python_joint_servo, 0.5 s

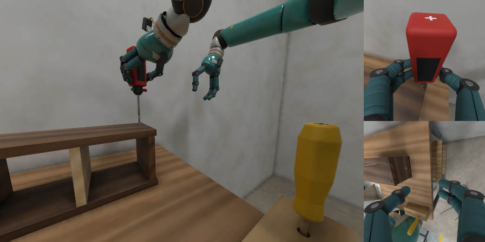R joints 130 91 -102 74 -47 89 -80, 529 -390 262, 2 41 -91, -2 -91 -42, 54, tips 0 -36 145, 12 35 147, -12 35 147. L joints 151 8 -103 76 -110 85 24, 566 -158 296, 87 19 -46, 22 -98 2, 35, tips 0 27 145, 12 -25 145, -12 -25 145. Torso joints 407. Base. Camera 174 -52 216, 82 -56 -14, -57 -83 0
right.servo_j([2.265, 1.584, -1.778, 1.284, -0.817, 1.556, -1.397])
right.gripper.move(0.054)
right.move_thumb(0.000, -0.036, 0.145)
right.move_index(0.012, 0.035, 0.147)
right.move_middle(-0.012, 0.035, 0.147)
left.servo_j([2.628, 0.146, -1.795, 1.330, -1.914, 1.492, 0.422])
left.gripper.move(0.035)
left.move_thumb(0.000, 0.027, 0.145)
left.move_index(0.012, -0.025, 0.145)
left.move_middle(-0.012, -0.025, 0.145)
torso.move(0.407)
base.move(0.000, 0.000, 0.000)

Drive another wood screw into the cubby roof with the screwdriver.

right.servo_j([2.265, 1.579, -1.777, 1.274, -0.816, 1.559, -1.401])
right.move_index(0.012, 0.036, 0.147)
left.servo_j([2.611, 0.142, -1.803, 1.336, -1.914, 1.477, 0.421])
left.gripper.move(0.020)
left.move_thumb(0.000, -0.011, 0.126)
left.move_index(0.012, 0.002, 0.135)
left.move_middle(-0.012, 0.002, 0.135)
